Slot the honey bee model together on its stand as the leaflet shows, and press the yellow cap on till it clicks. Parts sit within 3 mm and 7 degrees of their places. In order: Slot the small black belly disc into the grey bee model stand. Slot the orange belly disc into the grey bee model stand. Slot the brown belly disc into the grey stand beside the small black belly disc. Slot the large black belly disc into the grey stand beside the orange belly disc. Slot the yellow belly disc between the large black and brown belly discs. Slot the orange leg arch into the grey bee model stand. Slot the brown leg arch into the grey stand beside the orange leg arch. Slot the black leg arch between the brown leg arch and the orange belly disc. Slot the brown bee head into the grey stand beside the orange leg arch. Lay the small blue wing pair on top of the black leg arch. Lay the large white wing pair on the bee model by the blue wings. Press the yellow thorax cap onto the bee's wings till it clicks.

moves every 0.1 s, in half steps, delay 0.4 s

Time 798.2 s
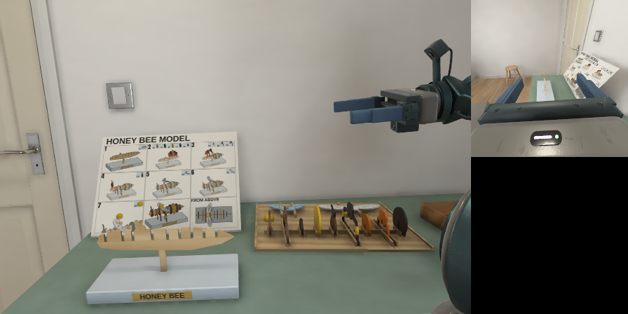C510 R545506383401507512511489599110e579440318

hold
B496500495
B484500482
B469501465
R504498494 B455502449
B446503439
B442503435
R501498497 B443503437
R500500500 B449503443
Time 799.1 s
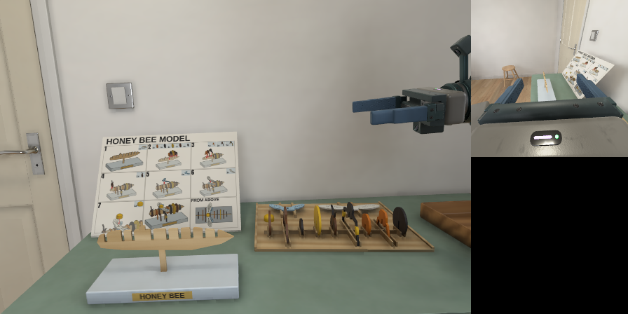C510 R554506375402507518518489598110e582440311

B459502454
B473501471
hold
R496500506
hold
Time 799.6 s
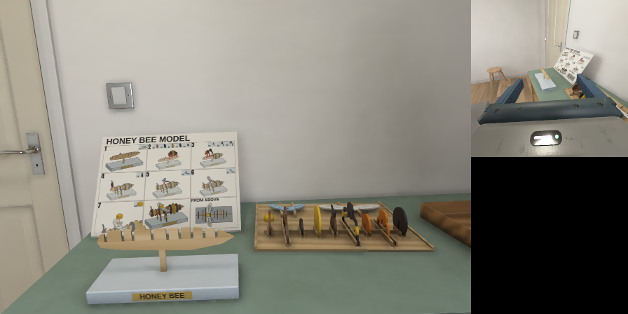C510 R582505345409507540539489591110e594440276

hold
hold
hold
hold
hold
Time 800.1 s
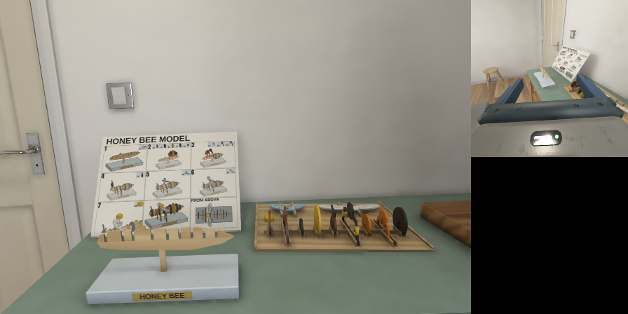C510 R584505340410507543542489590110e596440268

R498510524497504497460
R497520550494508494460
R496532578490514489460
R495540598484518486460
R492544607484520485464
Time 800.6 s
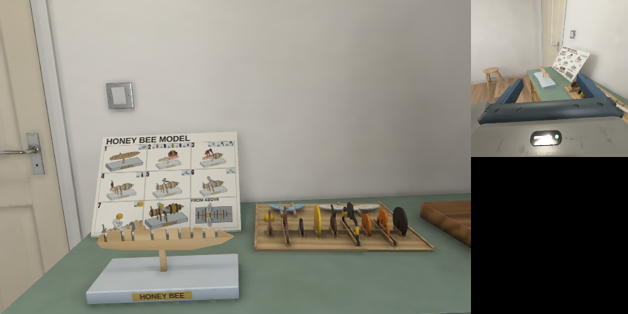C510 R584506340410508543542489590110e596440268

R491544610484522486500
R488542608484524486500
R485542607483526487500
R481542607483526489500e505514543
R478542606484528491500e504516545
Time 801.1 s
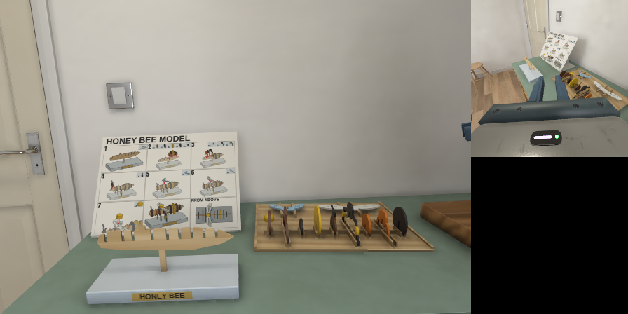C510 R583515364418522553553494585022e599443275

R476542604482530492500e494516549
R468542601481532490500e487516553
R464542596482534492500e481516554
R462544590480534492500e478520557
R459544581480534492500
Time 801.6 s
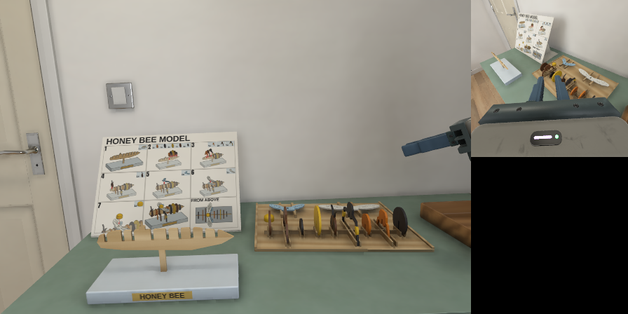C510 R578526392434538565570500571022e601447287

R454542572481534494500
R451542560481534494500
R448544551481534494500
R444544539481534494500e435514551
R442544529478532493500e411508547
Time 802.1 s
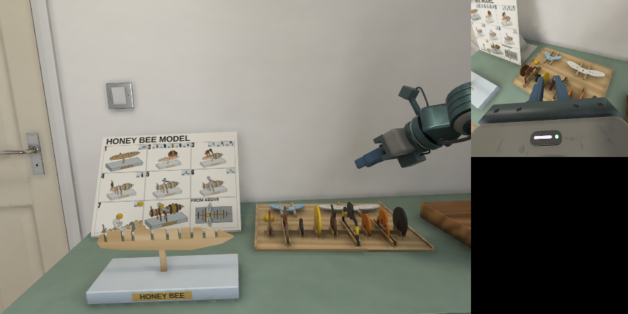C510 R568538416458554573588505548022e596452302

R438542518480532492500e395506540
R437540508480532492500e401510533
R439538501482534492500e417516530
R440536494484530491500
R457526492487522492500
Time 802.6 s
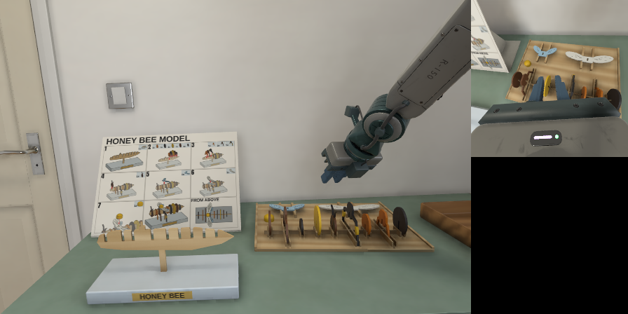C510 R553549427482569570598506519022e582457316

R472516493490514495500
R488510496
hold
hold
hold
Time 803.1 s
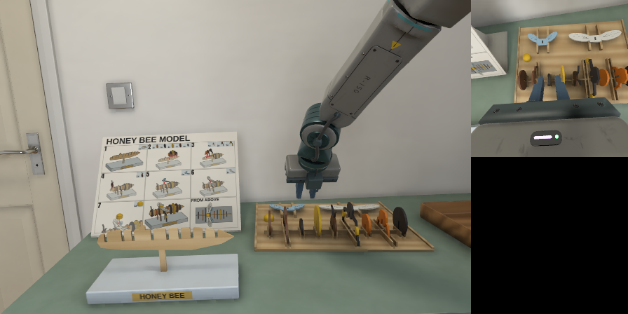C510 R539558427503579562600501494022e563461324

hold
R499514504500502500500
R498534507
R497554510500504500500
R499564509
R499566504
R500560500502500499500
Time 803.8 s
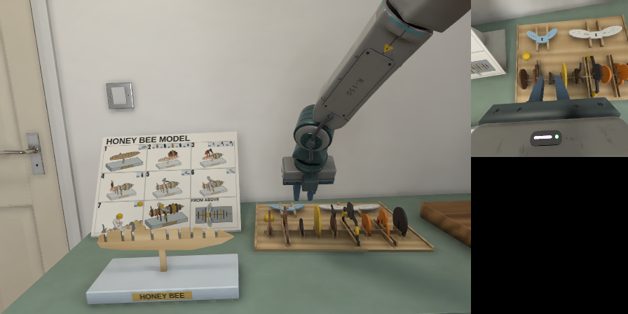C510 R539560427505579561600500492022e562462325

R500546500
R499532498
R502516499
R502506499
hold
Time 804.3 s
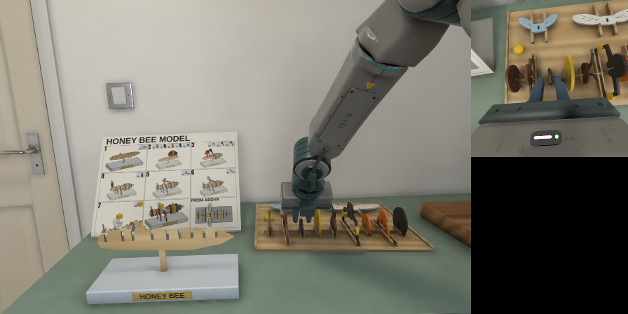C510 R538576428506579561600500490022e554470331

hold
R500500500500500500478
hold
hold
hold
R500488500
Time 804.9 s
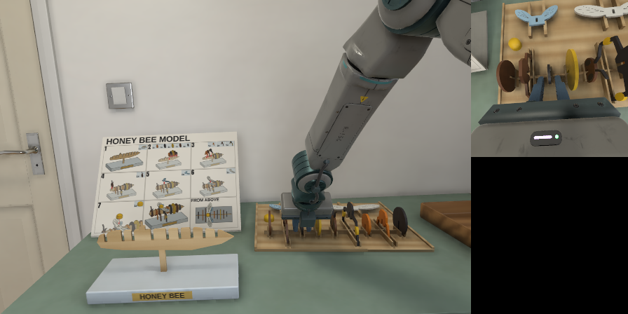C510 R538580428506579561600500490022e551472333

R500466500
R499442498
R496420495
R488408490
R478404480498498501500
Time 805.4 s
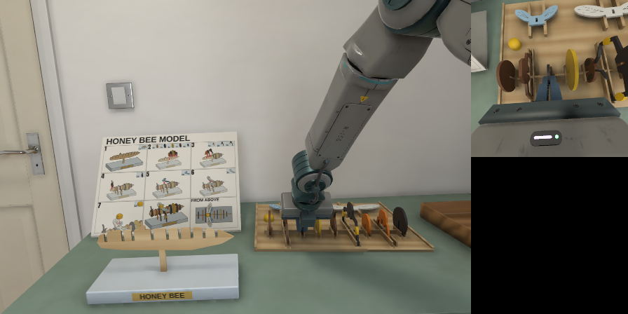C510 R538580428506579561600500490004e551472332

R463412469
R448424457500498500500
R432442446500496500500
R425460438
R422476437500496500500
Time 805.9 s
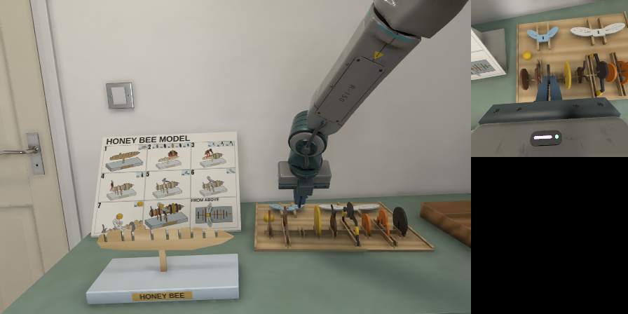C510 R536559426506579561600500491004e559462324

R419488434500496500500
R418496432498496501500
R421498433
R421500433500496500500
R419500434500496500500
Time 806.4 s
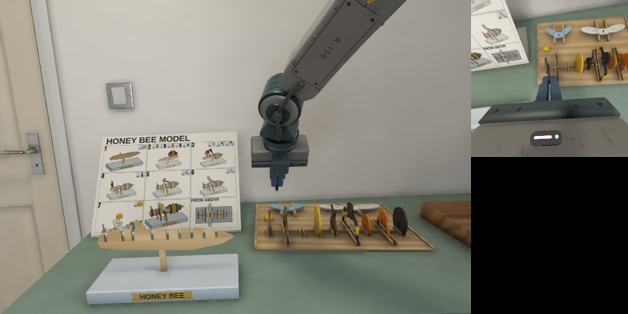C510 R519545412504579561600500494004e554452312

R423506434500496500500
R430514442500496500500
R448524455
R470532475
R488528491
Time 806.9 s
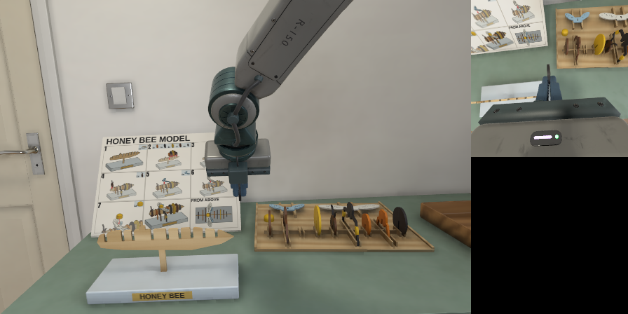C510 R497544394501579561600500498004e545448305

hold
hold
hold
R499500498
hold
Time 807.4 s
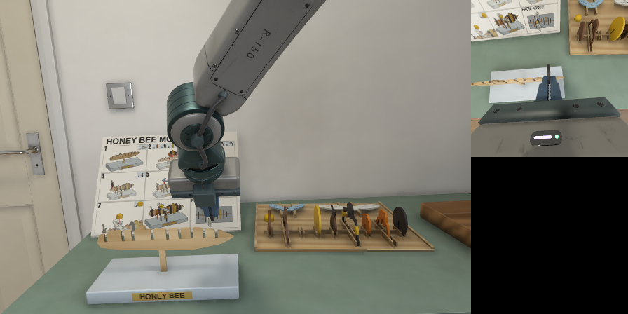C510 R485550384500579561600500499004e538450305

hold
hold
R504510501
R509522501499500498500
R507530502
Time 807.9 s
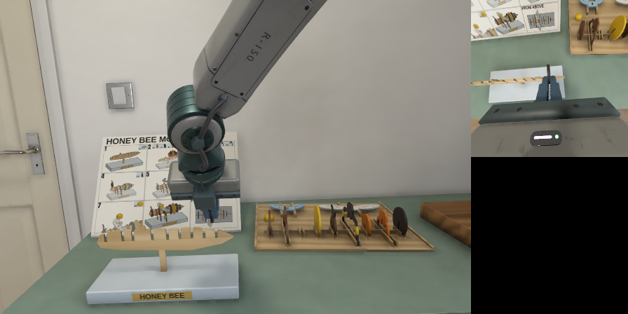C510 R485550384500579561600500499004e538450305

R503532501
R502532499
R502528499
R500516500
R500506500
hold
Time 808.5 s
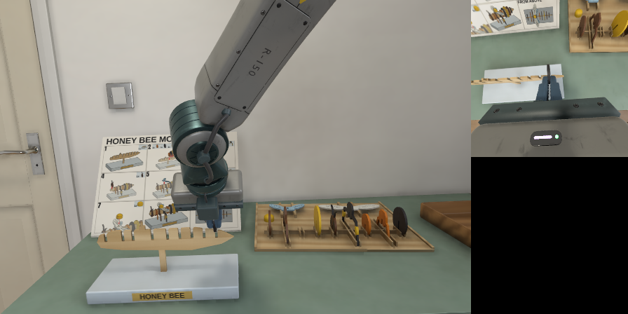C510 R486556384501579561600499499004e537452307

hold
R500508500
R500516500
R500522500
R499520498500500500514
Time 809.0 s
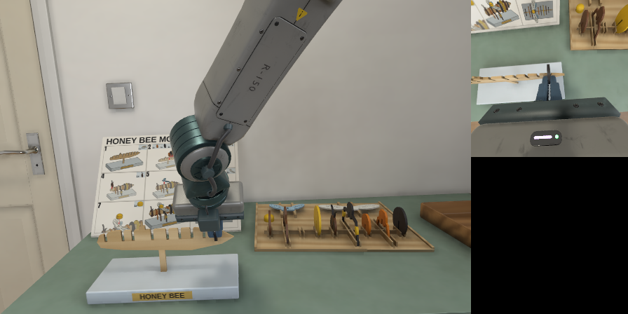C510 R486560384501579561600499499004e535453308

R499512498500500500509
R500500500
R501472502
R505448502
R533442514
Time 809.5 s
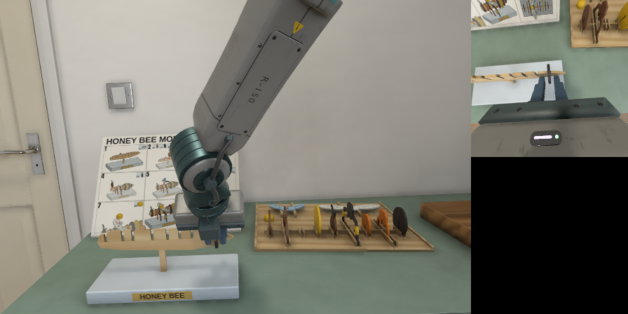C510 R486564384501579561600499499018e534455310

R563450528
R586470539499502503500
R596490542499504503509
R598502543500504500500
R601504544
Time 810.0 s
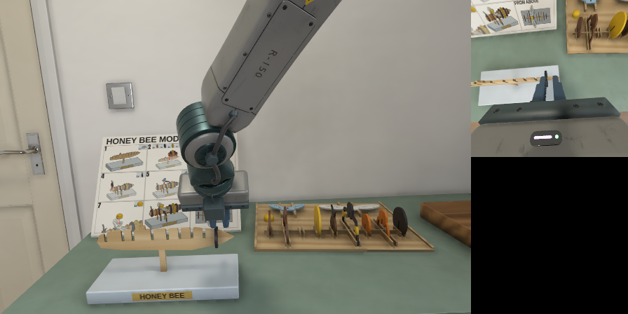C510 R491555386501579561600499499013e538451307

R600504543502502499500
R598504543
R596504542500502500500
R598504543500504500500
R600506543
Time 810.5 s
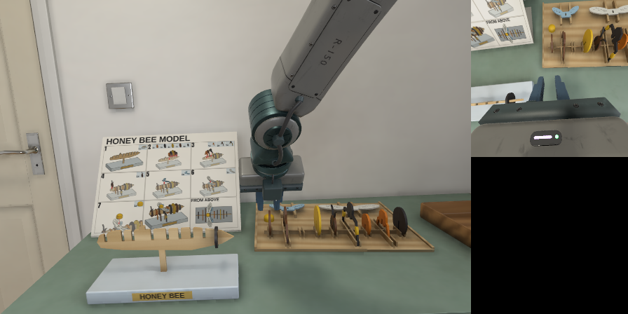C510 R516553397502579561600500497022e549448306

R600506543500502500500
R600504543500502500500
R600504543500504500500
R598508543
R597510544
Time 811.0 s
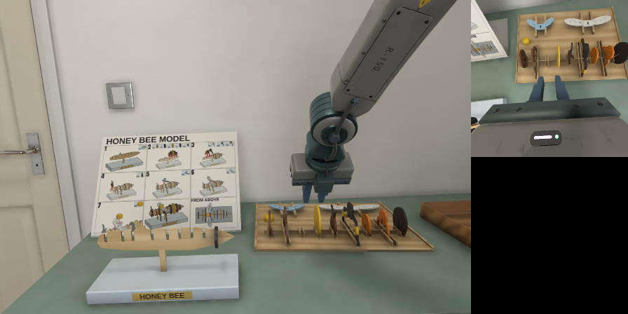C510 R542554408504579561600500494022e560450310

R591514540503502501500
R581518535
R556522525500502500500
R535522515
R513514506
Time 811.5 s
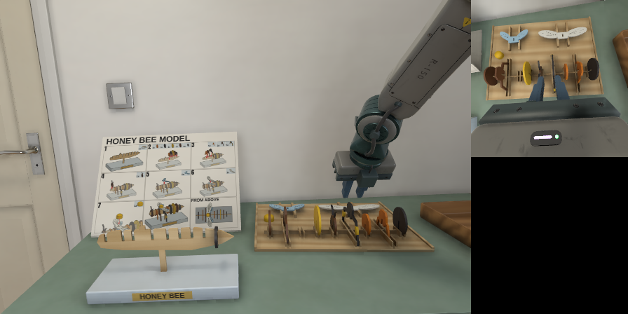C510 R568556420505579561600500492022e576455316

hold
hold
hold
hold
R500520500
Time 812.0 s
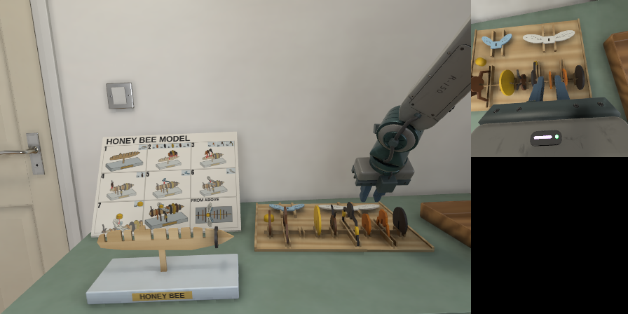C510 R579561424506579561600500491022e585461320

R502542499502500499500
R500560500
R497564499
R499556498
R498540501e417522528
R500522500e450516516
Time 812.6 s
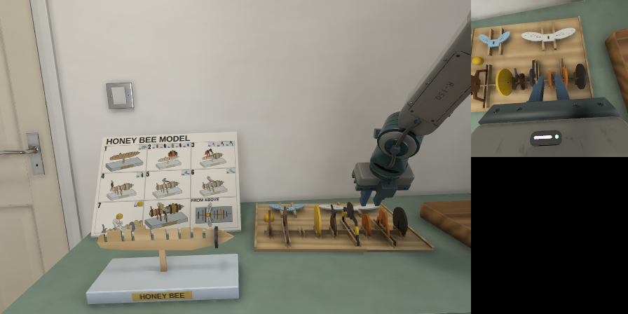C510 R580565424506579561600500491022e581462322

Re481508507
R504502499e496502501
R502500499499502498478e500500500
Re500500500
R500500500502500499500e500500500
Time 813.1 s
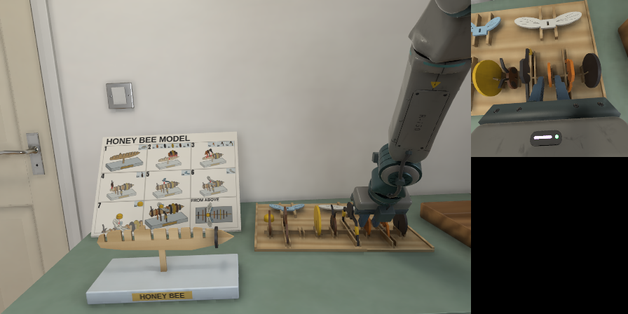C510 R579578424505579561600500491022e562468330

R500500500e500500500
Re500500500
R498490501e513494495
R500480500e529486487
R500472500498500501500e543484483
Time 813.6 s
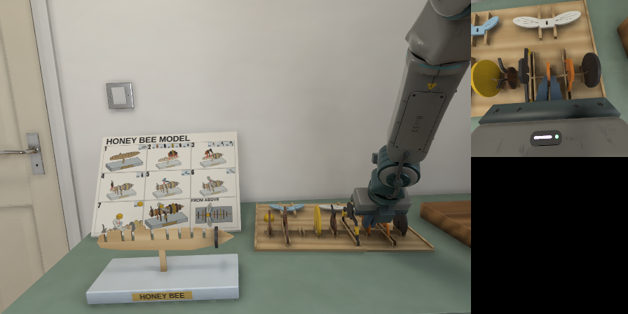C510 R579578424507579562600499490004e562468330

R500470500e553484481
R497448499e578476468
R495420498501500502500
R482400492
R463402486
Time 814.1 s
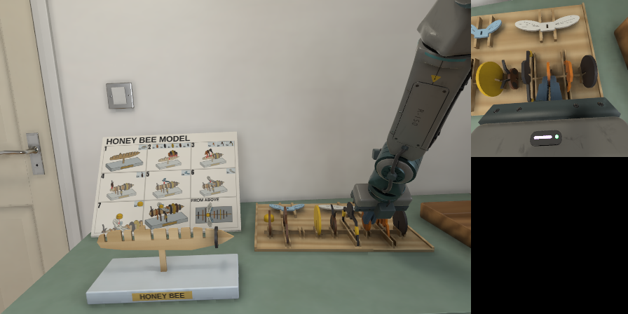C510 R579575424507578562600499490004e567466328

R437416478498498501500
R420432473
R406452470500498500500
R397470467500496500500
R393484464
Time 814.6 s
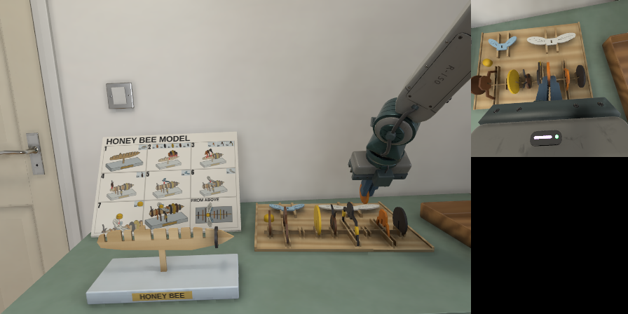C510 R575554423506578562600500490004e582457316

R395494463500498500500
R393498464500498500500
R395502463
R395500463500498500500e445496490
R393500462e448498491
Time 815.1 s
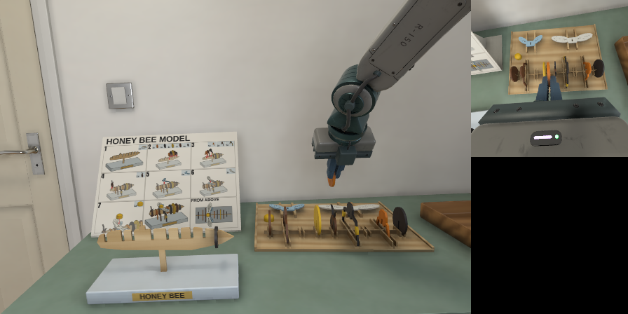C510 R550542414505579562600500493004e571449309

R391500463498496501500e453502498
R393500464e456504501
R395500463500498500500e456506503
R393500462500498500500
R391500463500496500500
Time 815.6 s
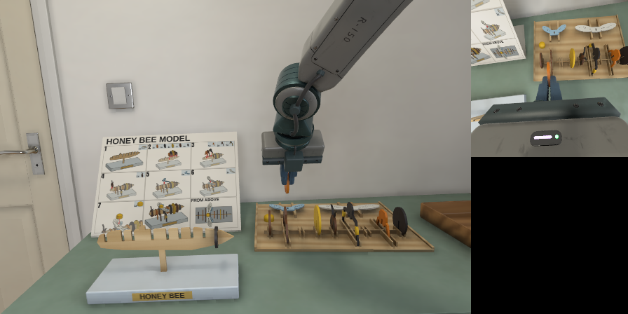C510 R522542404504578562600500494004e557447306

R391502463
R393500462500498500500
R395500461500498500500
R400506466500498500500
R410516469500496500500
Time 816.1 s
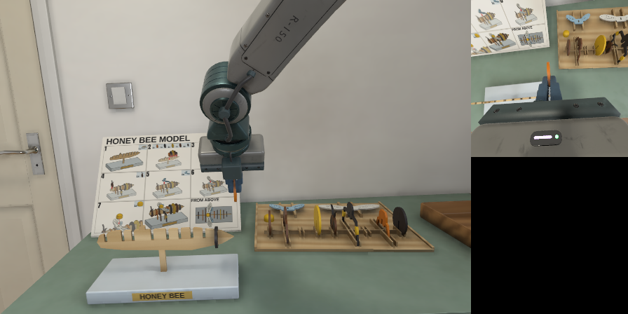C510 R494542395502579561600500497004e545449307

R437526478
R468532488
R490524497
hold
hold
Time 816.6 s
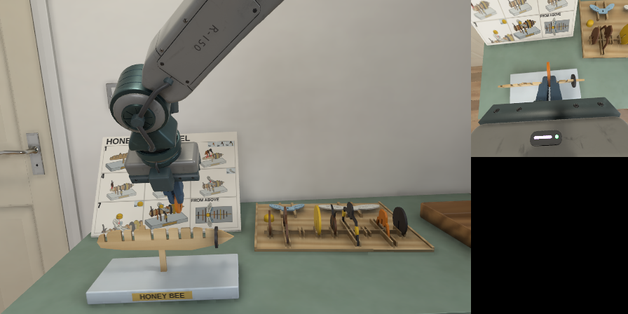C510 R467544385501579561600499499004e531455309

R500500500
hold
R499500498
hold
hold
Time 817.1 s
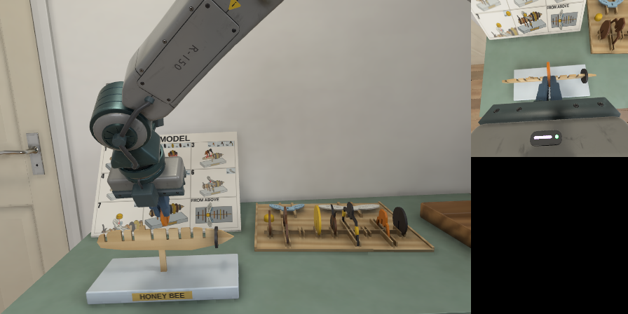C510 R463548384500579562600500500004e528458311

R501512502
R501524504502502499500
R501530504
R501528502
R502528499
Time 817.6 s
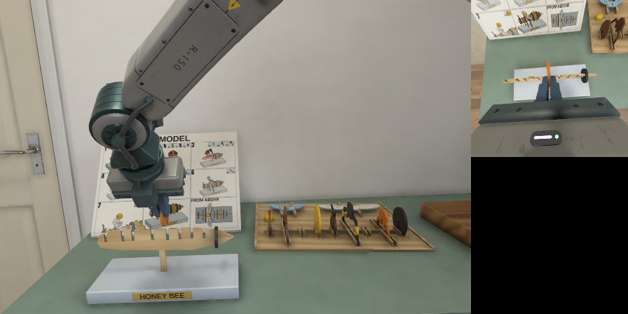C510 R462549384500579562600500500004e528458311

R500526500
R500516500
hold
hold
hold
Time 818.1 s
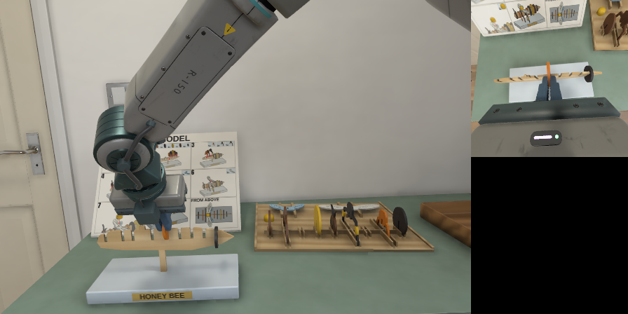C510 R463556384501578562600499499004e525461313

R500510500
R500520500
R500528500
R500526500500500500514
R500514500501500502509
hold
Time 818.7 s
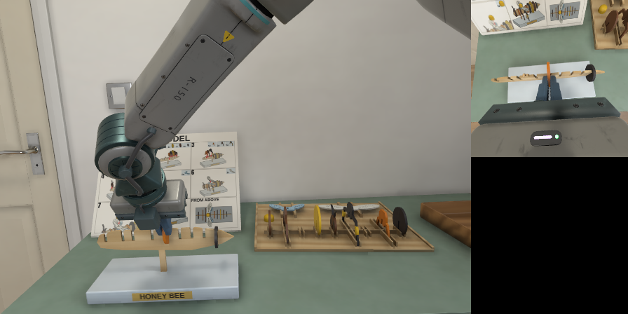C510 R462558384501578562600500499004e524462313

R502500499
R502496499
R500474500
R503446503
R521432516
